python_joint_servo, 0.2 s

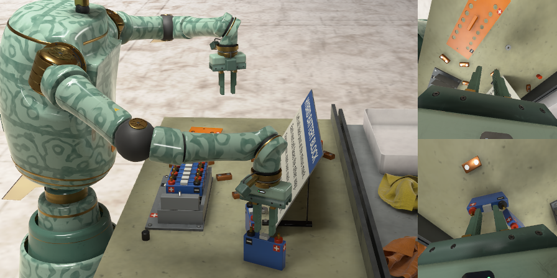R joints 78 42 -73 65 106 -101 -16, 598 -355 99, 0 0 -100, -93 38 1, 26. L joints 74 64 -60 112 125 -123 18, 460 332 212, -1 -1 -100, 93 37 -1, 26. Torso joints 259. Base. Camera 616 -1701 875, -10 92 -38, 99 10 -2
right.servo_j([1.364, 0.740, -1.278, 1.132, 1.849, -1.764, -0.274])
right.gripper.move(0.026)
left.servo_j([1.294, 1.125, -1.042, 1.959, 2.183, -2.147, 0.320])
left.gripper.move(0.026)
torso.move(0.259)
base.move(0.000, 0.000, 0.000)

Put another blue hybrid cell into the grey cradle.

right.servo_j([1.342, 0.729, -1.276, 1.115, 1.824, -1.732, -0.294])
